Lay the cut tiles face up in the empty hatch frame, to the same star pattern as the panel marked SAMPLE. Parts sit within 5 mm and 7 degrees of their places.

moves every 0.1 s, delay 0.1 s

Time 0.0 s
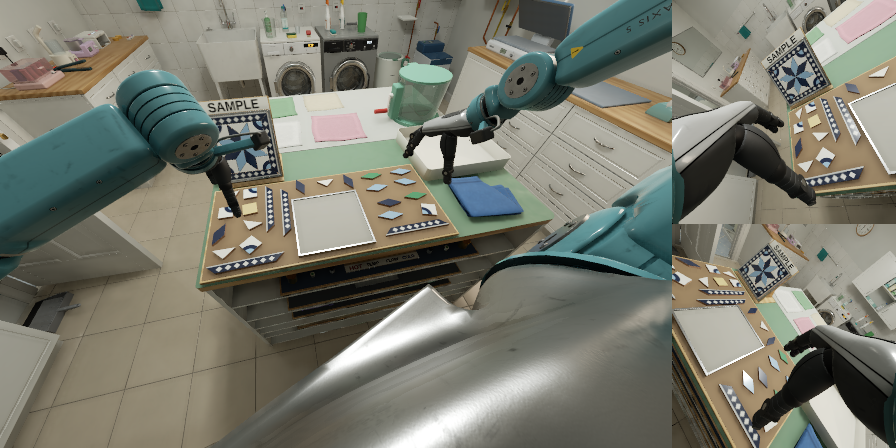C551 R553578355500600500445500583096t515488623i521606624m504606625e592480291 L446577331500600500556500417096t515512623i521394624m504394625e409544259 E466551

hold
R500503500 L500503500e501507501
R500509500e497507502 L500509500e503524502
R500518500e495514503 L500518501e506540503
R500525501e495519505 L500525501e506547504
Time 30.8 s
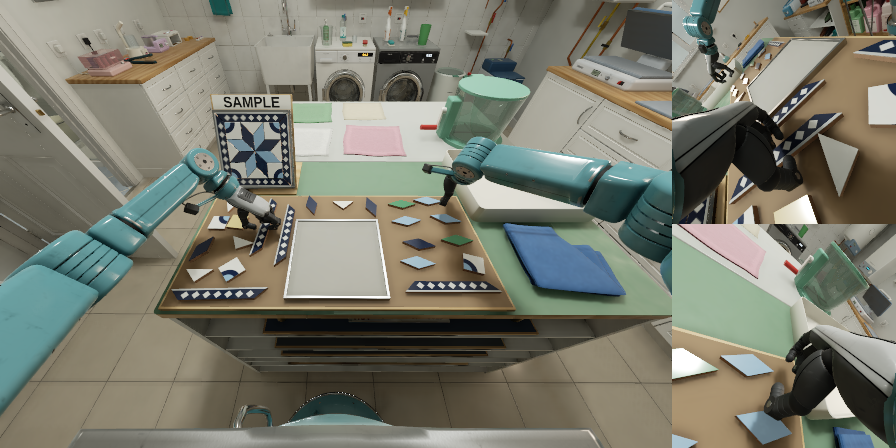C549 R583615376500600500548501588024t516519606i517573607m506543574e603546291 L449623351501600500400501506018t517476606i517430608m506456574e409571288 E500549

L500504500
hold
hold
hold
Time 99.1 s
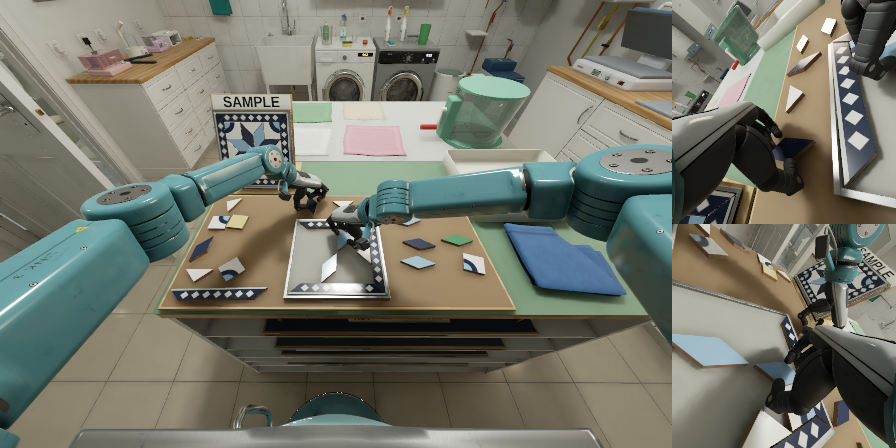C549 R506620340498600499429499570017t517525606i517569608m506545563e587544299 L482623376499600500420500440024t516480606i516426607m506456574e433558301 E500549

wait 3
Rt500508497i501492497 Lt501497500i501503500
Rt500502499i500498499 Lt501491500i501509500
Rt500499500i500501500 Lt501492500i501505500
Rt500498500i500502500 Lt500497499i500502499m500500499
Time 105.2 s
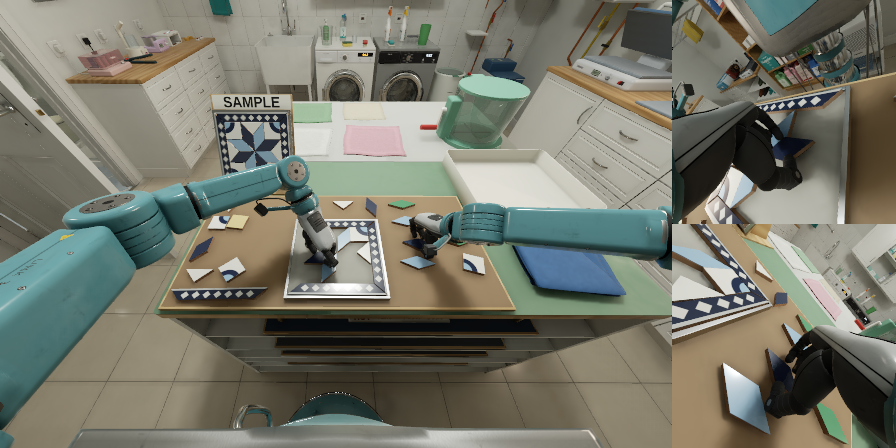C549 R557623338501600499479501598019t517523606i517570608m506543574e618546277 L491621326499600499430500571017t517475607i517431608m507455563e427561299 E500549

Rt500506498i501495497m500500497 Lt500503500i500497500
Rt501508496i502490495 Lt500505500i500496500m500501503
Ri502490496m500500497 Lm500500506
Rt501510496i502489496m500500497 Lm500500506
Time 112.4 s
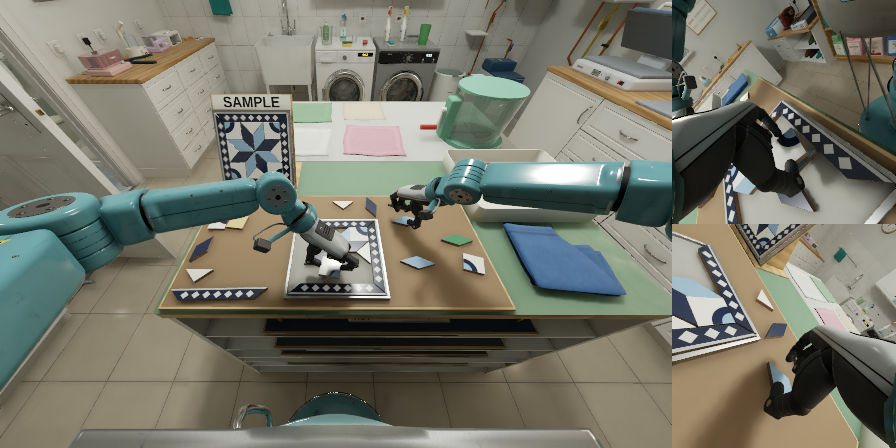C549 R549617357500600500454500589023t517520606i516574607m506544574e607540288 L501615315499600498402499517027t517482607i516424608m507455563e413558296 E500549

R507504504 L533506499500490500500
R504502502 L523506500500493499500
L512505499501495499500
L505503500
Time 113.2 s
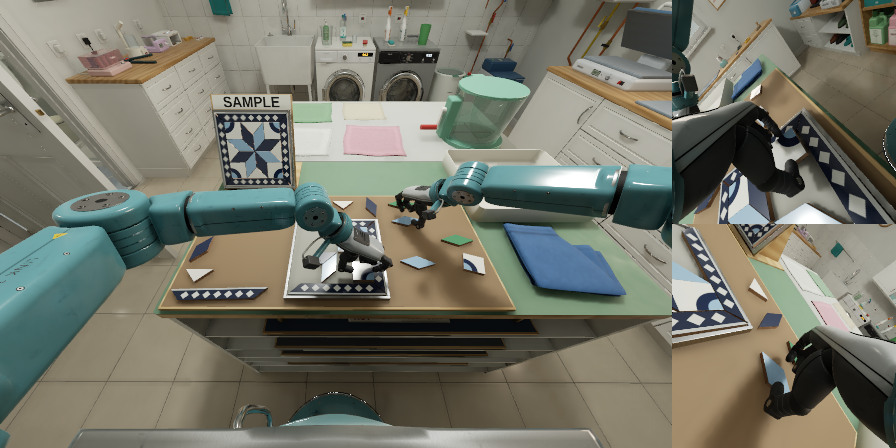C549 R553619359500600500457500590023t517520606i516574607m506544574e607541288 L517617314500600498400500500027t517482607i516424608m507455563e424560299 E500549

hold
R500501500
R500502500 L500500501499501500500
R499504500501501499500 L499500501
R499505501 L500502500
R500505500 L500503499500501500500
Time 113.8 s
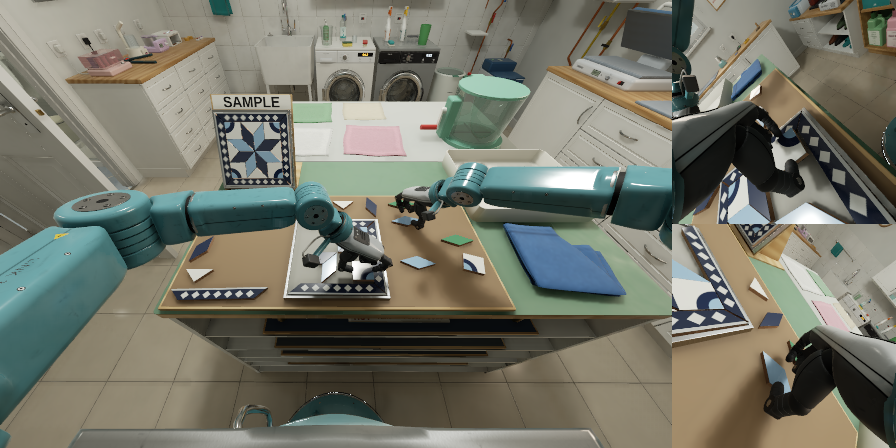C549 R553620359500600500457500590023t517520606i516574607m506544574e607542288 L517618315500600497400500501027t517482607i516424608m507455563e425560299 E500549

R500504500e498499502 L500504500
R500504500 L500504500
R500504501 L500505499
R500504500 L501504498
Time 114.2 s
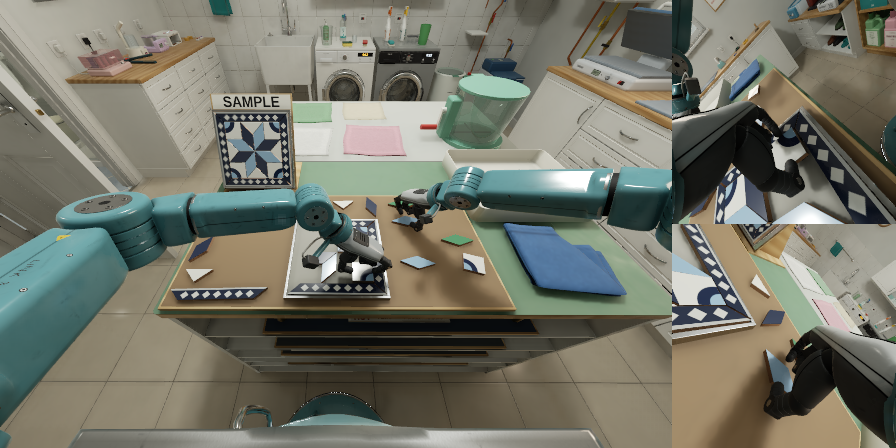C549 R552622359500600501457500591023t517520606i516574607m506544574e606542289 L517619315500600497400500502027t517482607i516424608m507455563e425561298 E500549

R500503500
R500501500 L501501500
hold
L500500500
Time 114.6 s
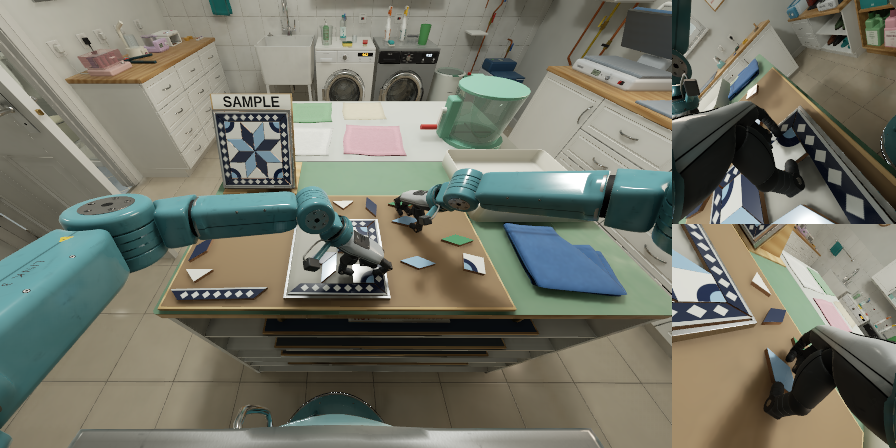C549 R553623359500600501458500591023t517520606i516574607m506544574e606542289 L517620314500600497400500502027t517482607i516424608m507455563e425561298 E500549

Lt499488496
hold
hold
Rt500504500i500497500 Lt500492498i501509498
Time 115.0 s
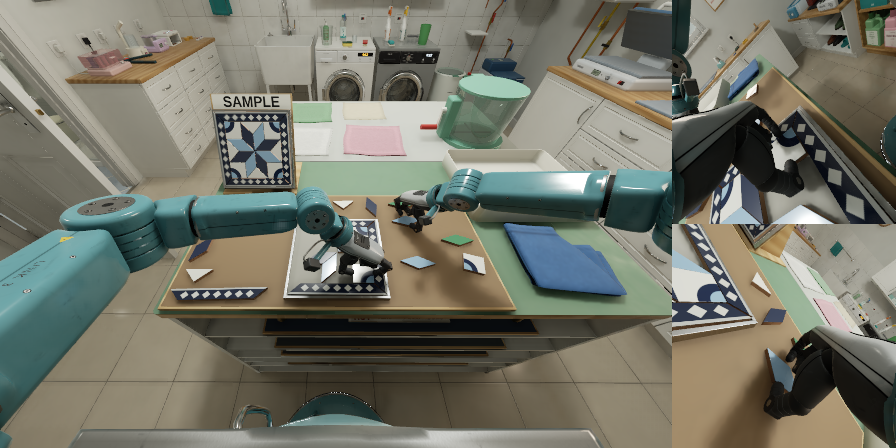C549 R553623359500600501458500591023t517520606i516574607m506544574e606542289 L517620314500600497400500502027t516482607i516424608m507455563e425561298 E500549

Rt501509500i501491500 Lt500498499i500503499
Rt500508500i500496500 Lt500501500i500499500
Rt500503499i500498499m500500499 Lt500502501i500498500
Rt500506497i501495497m500500497 Lt499502501i500497500
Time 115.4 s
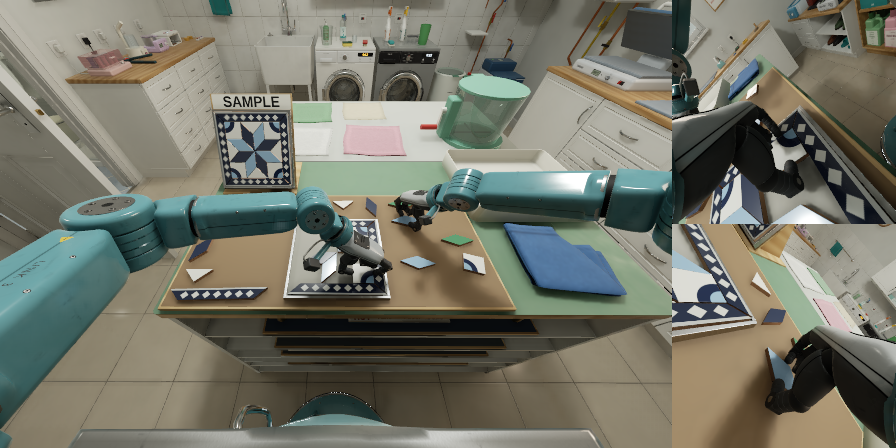C549 R553623359500600501458500591017t517525607i517570608m506544574e606542289 L517620314500600497400500502028t516482607i516424608m507455563e425561298 E500549

Rt501509496i502490496 Lt500502500i500498500m500501503
Rm500500497 Lm500501507
Rt501510496i502489496m500500497 Lm500502507
Rt501511496m500500497 L500498500m500500506
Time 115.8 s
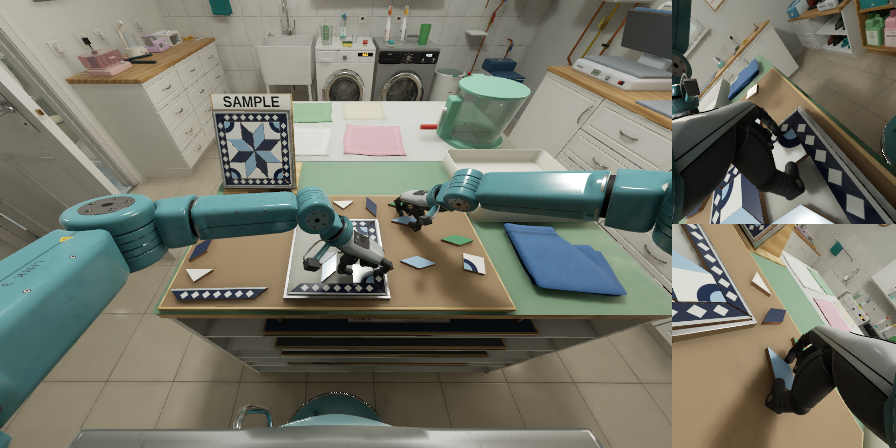C549 R553623359500600501458500591017t517525607i517570607m506544571e606542289 L517620314500600497400500502030t516484607i516421608m507457567e425561298 E500549

R500499500m500500497 L500492500m500500505
R500497500m500500497 L498486500
R500492500 L493486499500503500500e493490501
R499487499t500511496m500500497 L484489498500509500500m500499501e487492499
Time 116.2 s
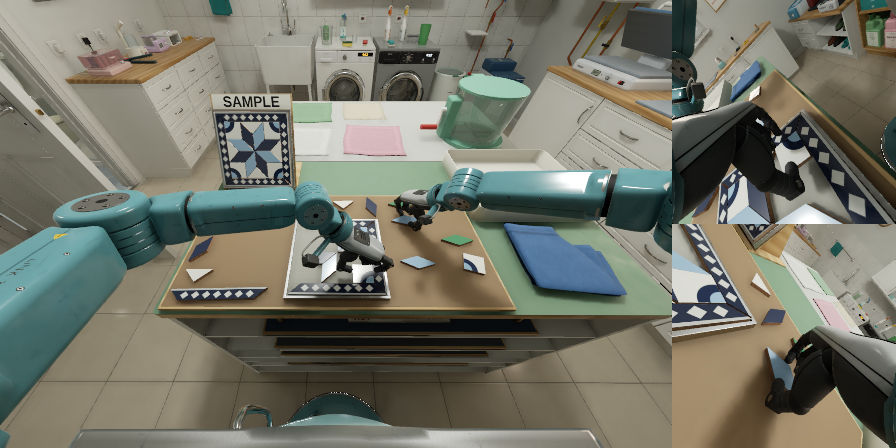C549 R553622359500600501457500591017t518525607i517569607m506544567e606542289 L516616314500600497400500502030t516484607i516421608m507457573e424560299 E500549

R497485497500501500500 L470494495500516500500e479497495
R492485494500502500500m500500497 L456499493500523500500e472501491
R485486489500504500500 L445501492500529500500e468502487
R479489482499506501500 L439501491500532500500e469501486
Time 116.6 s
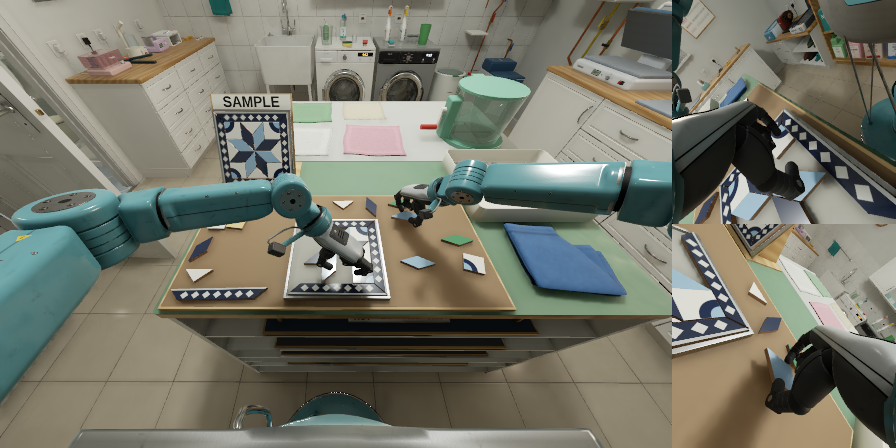C549 R550616358500600501459499591017t517525607i517569607m506544564e607539288 L502614312499600498404500528031t516484607i516421608m507456574e416558297 E500549

R474494477499508501500m500501499 L436500491500534499500e470498486
R471498475500510501500 L435501491500535500500e473496487
R469500474500510500500 L435501491500535500500e476495488
R469500474499510500500 L436501491500534500500e478494488
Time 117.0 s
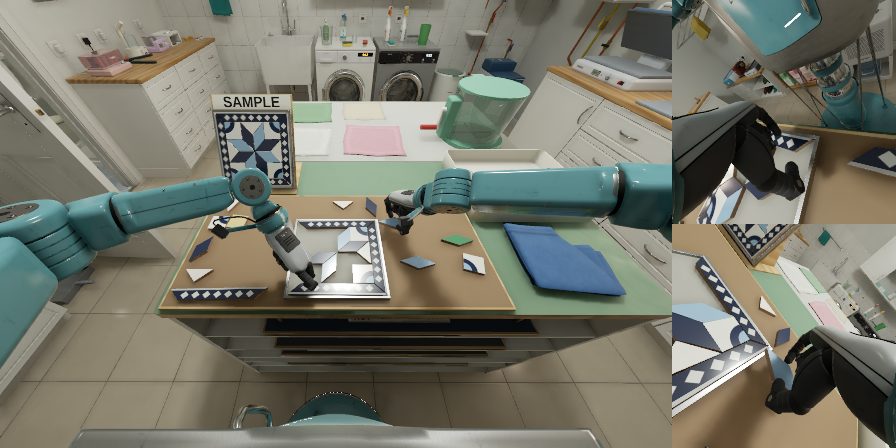C549 R539614348499600500471500596017t517525607i517569607m506545563e606540289 L476614308500600499428500569031t516484607i516421608m507456574e404558291 E500549

R468499474499510501500 L435502491500534500500e479494487
R468500474500510501500 L436504491500534501500e481493487
R469500474500509501500 L440508491500532501500
R470501474499509501500 L448510493500528501500
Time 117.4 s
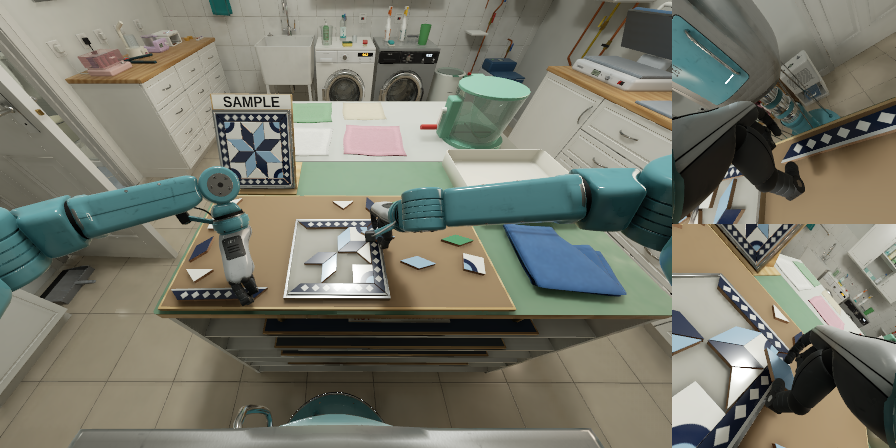C549 R526614337498600500485500599017t517525607i517569607m506545563e600542293 L450616305501600500468500595031t516484607i516421608m507456574e394555285 E500549

R472503476499509500500 L460510495500521501500
R475505479500508500500 L472508496500515501500
R480506484500506500500 L483505497500509501500
R487506489500504500500e484505505 L491503499500505501500
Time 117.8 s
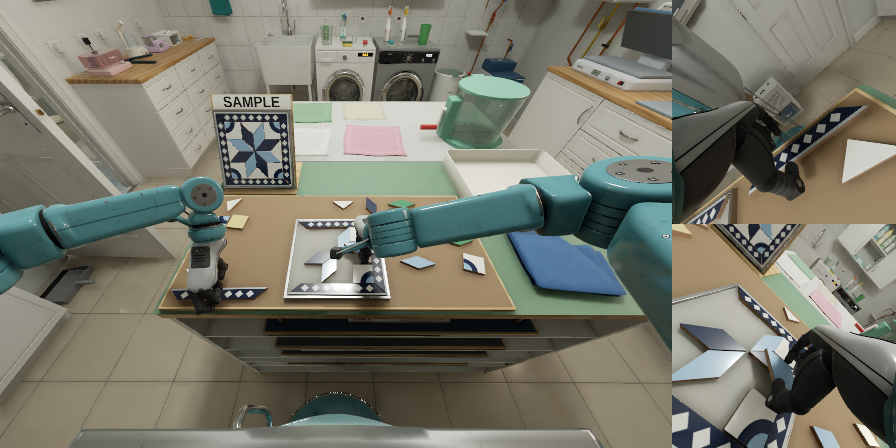C549 R515616328498600500497500600017t517525607i517569607m506545563e589547298 L435619302501600500495500600031t516484607i516421608m507456574e389555281 E500549

R493505494
R497502497
R499501499
hold
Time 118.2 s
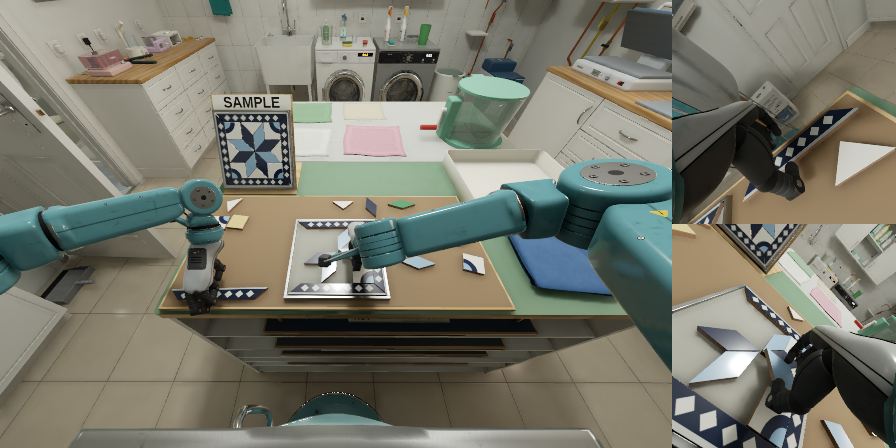C549 R512617325498600500500500600017t517525607i517569607m506545563e584548299 L433620303500600500498500600031t516484607i516421608m507456574e388555280 E500549

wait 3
R500500500500501501500 Lt500498499i500503499
R500501499499502501500 L500501500t500496499i500505500
R500503499499503500500 L500502500
R499504500 L500503500t501495500i501505500
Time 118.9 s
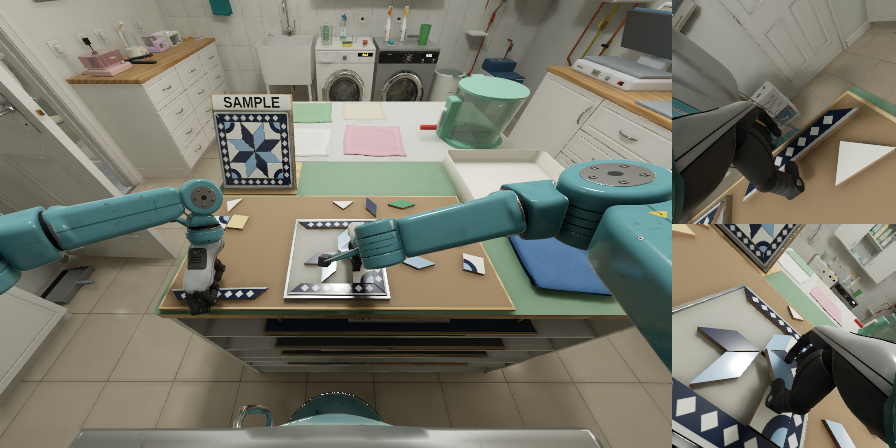C549 R512618325497600499501501600017t517525607i517569607m506545563e584549299 L433620303500600500498500600028t516483607i516424607m507456574e389555280 E500549

R499504500 L500503500t501496500i501504500
R500504500 L501503500
R501504500 L501503500
R501504500 L500504500t500502500
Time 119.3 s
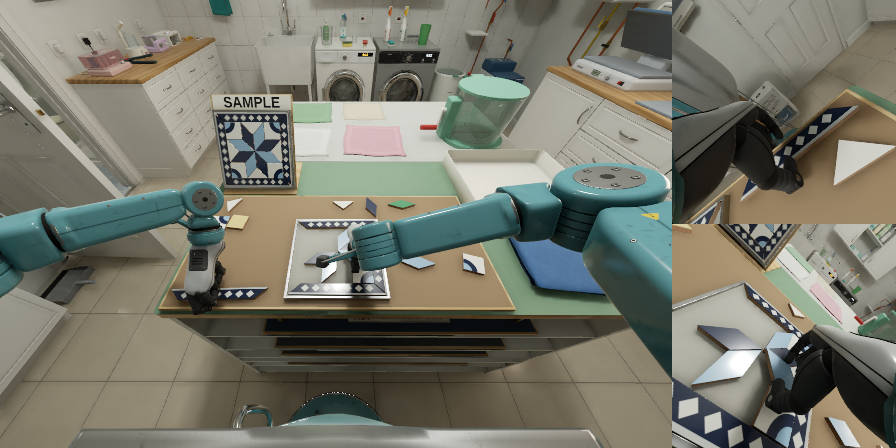C549 R512619325497600499503501600017t517525607i517569607m506545563e584550299 L433621303500600500498500600021t517478607i517429608m507456574e389556280 E500549

R501504501 L500504500t500500499i500503499m500500499
L500504500t500501500i499500500m500500501
L500504500i500501500
L500505500t500498500i500499500
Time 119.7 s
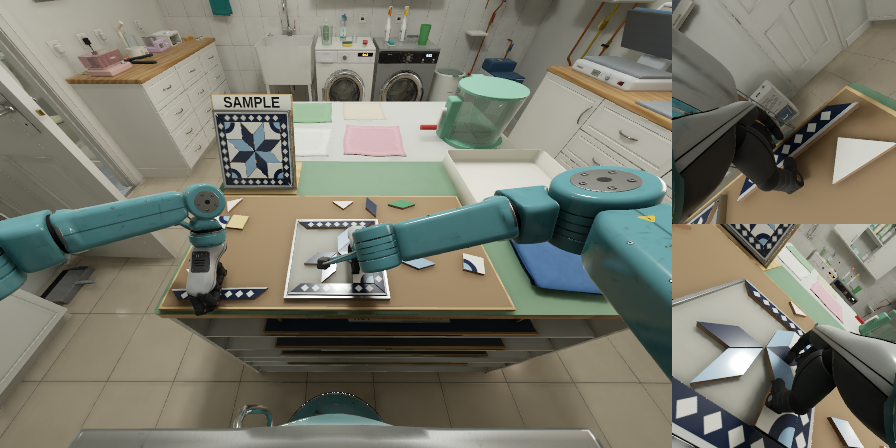C549 R512621325497600499503501600017t517525607i517569607m506545563e584551299 L433623303500600500498500600020t517478606i517431607m507456574e389556280 E500549

L500504500t500498500
hold
hold
hold
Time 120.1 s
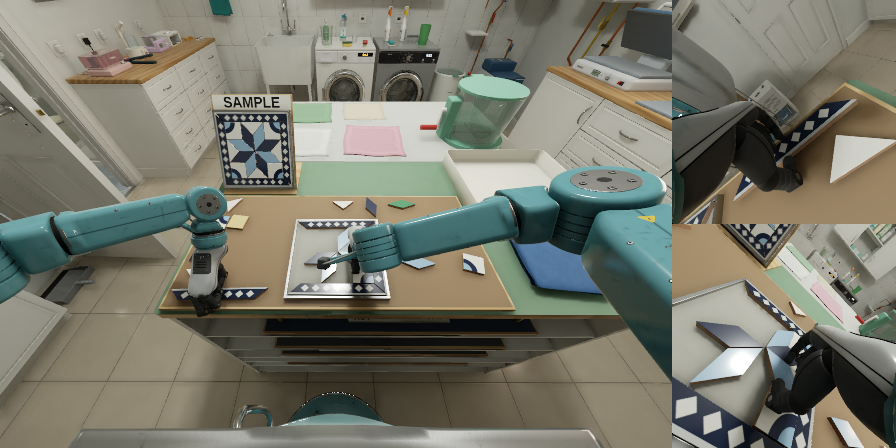C549 R512621325497600499503501600017t517525607i517569607m506545563e584551299 L433624303500600500498500600019t517477606i517430607m507456575e389557280 E500549

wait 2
Rt501508497i501493498 Lt500497500i500503500
Rt500502499i500498499 Lt501491500i501508500
Rt500499500i500501500 Lt501489500i501511500
Rt500498500 Lt500496500i500499500m500500499
Rt500497500i500503500 L500501500t500499498i500502498m500500498
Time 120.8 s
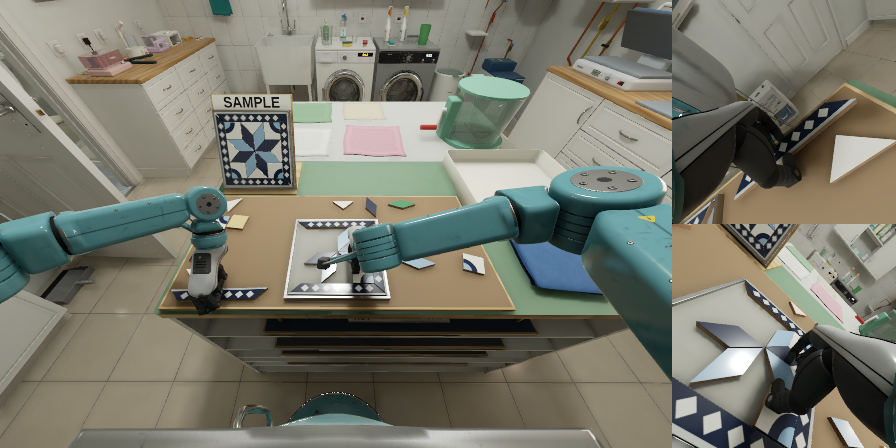C549 R512621325497600499503501600017t517525607i517570607m506545563e584551299 L433624303500600500498500600012t517472607i517435609m507456575e389557280 E500549

Rt499496500i499504500m500499503 Lt500495496i501506495m500500497
Rm500499506 Lt501493496i502509495m500500497
Rm500500507 Li502508496m500500497
R500498500t500499500m500500506 Lt501490497i502511497m500500497
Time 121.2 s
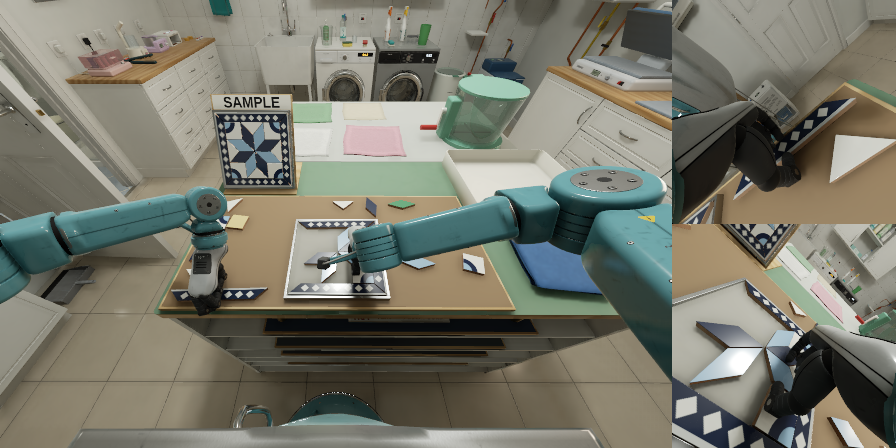C549 R512621325497600499503501600023t517521607i517574607m506544567e584551299 L433624303500600500498500600012t517472606i518434607m507456571e390557281 E500549

R500492500m500500506 L499499500m500500497
R500486501 L499497500i501511496m500500497
R499485504 L500493500m500500497
R498488508m500500501 L501488500
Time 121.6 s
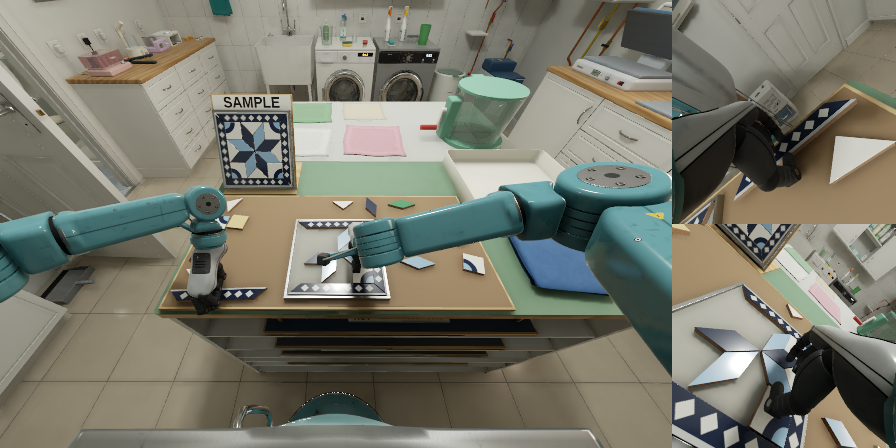C549 R512617326497600499503501600023t517520607i516574607m506544573e584550299 L433624303500600500498500600012t517472607i518435608m507456568e389557280 E500549

R498494515e498493502 L503484502500497500500t501489495m500500497
R498498522e494493503 L507483505500493500500
R497499529 L514484509500486500500
R497500532500499499500 L520487512500480500500m500499498e505496506
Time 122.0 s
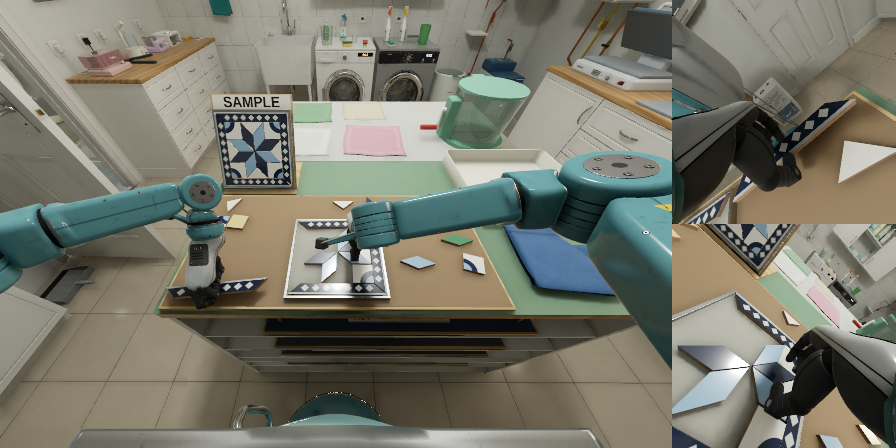C549 R512614333497600499503501600024t517520607i516574607m506544574e583546300 L435617304500600500491500600012t518472607i517435608m507456565e389555281 E500549

R497500534501499499500 L525492515500475500500e507497507
R496500534 L527497517500472500500e508500507
R496499534 L529500518500471500500e507504505
R496500533501499500500 L529500518500471499500e506504505
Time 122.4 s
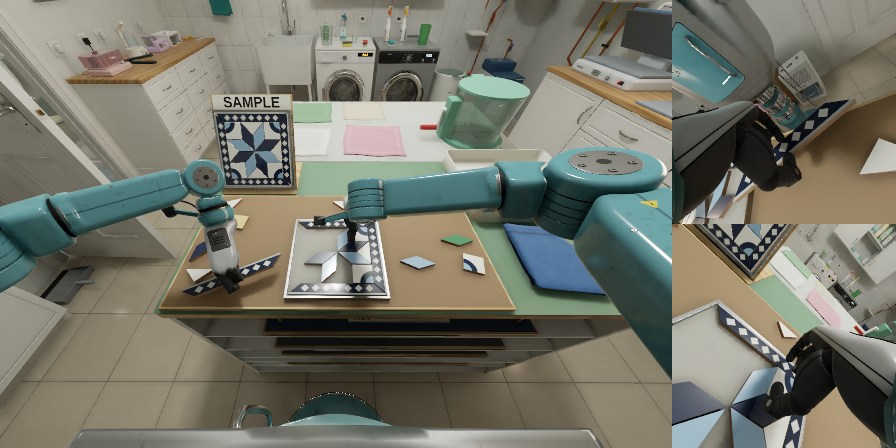C549 R510615347498600499502501600024t517520607i516574607m506544574e579546301 L446615310499600500456500590012t518472607i517435608m507455563e392554283 E500549

R497500533 L529500518500471499500e505503504
R497500533501499499500 L528500519500470500500e504502502
R496501533 L529500518501470500500e504502502
R496504533 L529499518501471500500e504503502
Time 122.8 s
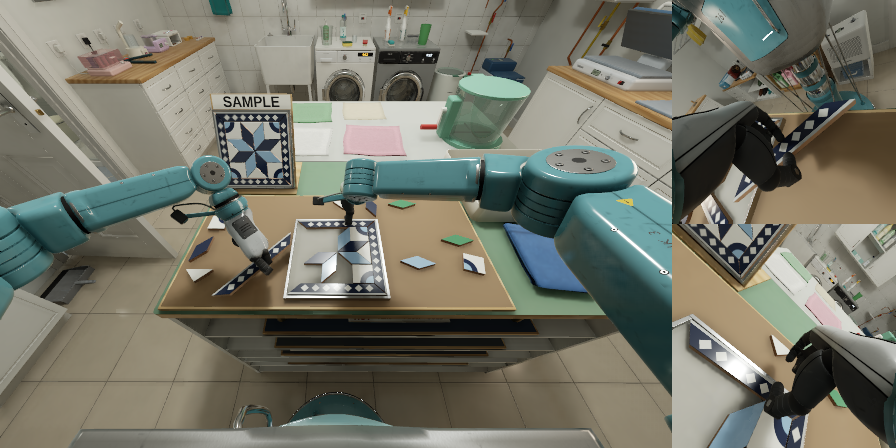C549 R509614361500600500500500600024t517520607i516574607m506544574e573546302 L458615318499600499422500563012t518472607i517435608m507455563e394555285 E500549

R497508530 L528500518501471499500e503502502
R498510527501499500500 L528500518500471499500e504500503
R498509521 L526502516501473500500
R498507514 L524503514501476500500
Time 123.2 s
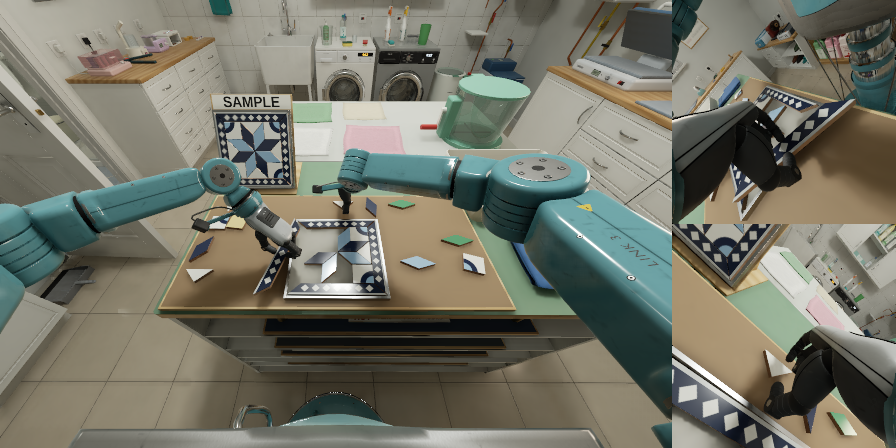C549 R508618373500600500500500600024t517520607i516574607m506544574e563549303 L470615325500600499404500526012t518472607i517435608m507455563e396556287 E500549

R499505508 L518506510501482499500
R499503504 L512506507501488499500
L507504504501493500500
R500500500 L503502502500496500500
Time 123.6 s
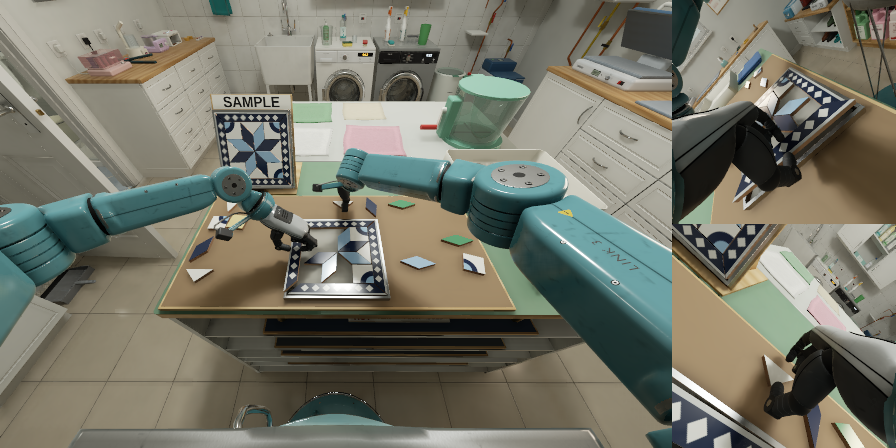C549 R507619376500600500499500600024t517520607i516574607m506544574e559551303 L476617329500600500400500503012t518472607i517435608m507455563e399557288 E500549

hold
hold
L500500500
hold
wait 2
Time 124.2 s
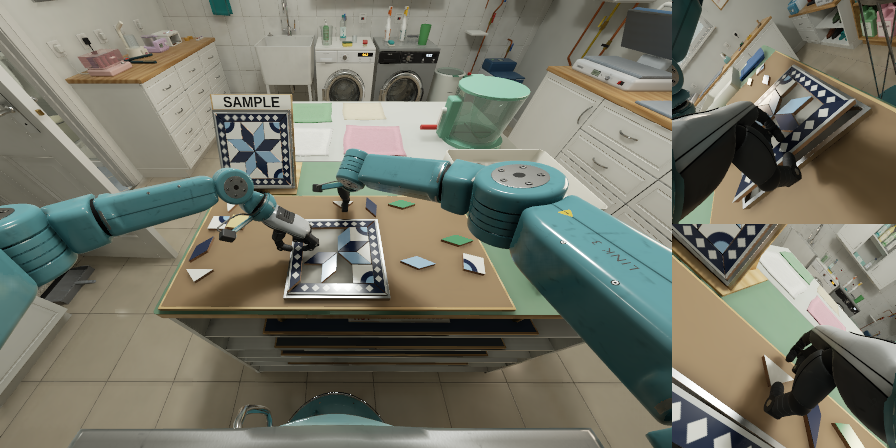C549 R507619376500600500499500600024t517520607i516574607m506544574e559552303 L477617330500600500400500501012t518472607i517435608m507455563e399557288 E500549

R499501500 L500501500500501500500
R499503500499499499500 L500502499498503500500
R499505499 L500504499498503500500
R499505500 L500505500
R500505500 L500505500
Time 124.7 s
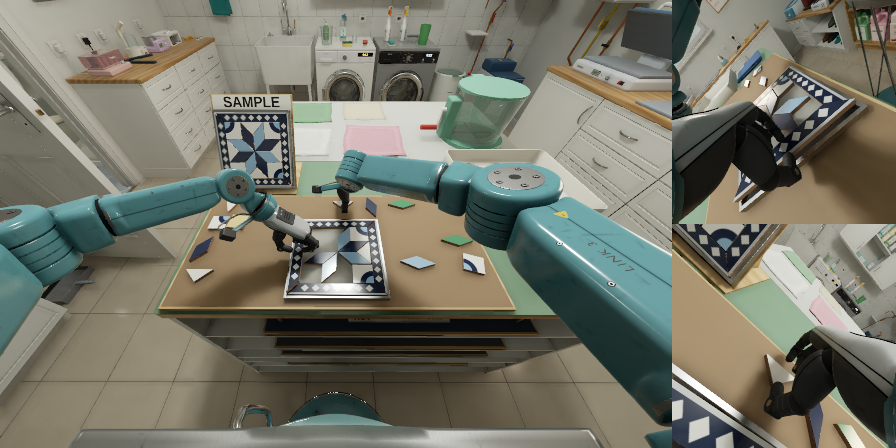C549 R507621376501600500499500600024t517520607i516574607m506544574e558552302 L477619329500600498400500504012t518472607i517435608m507455563e400558289 E500549

R500504500 L500504500
R500505500 L500504500
R500505500 L500505500
R500504500 L500504501
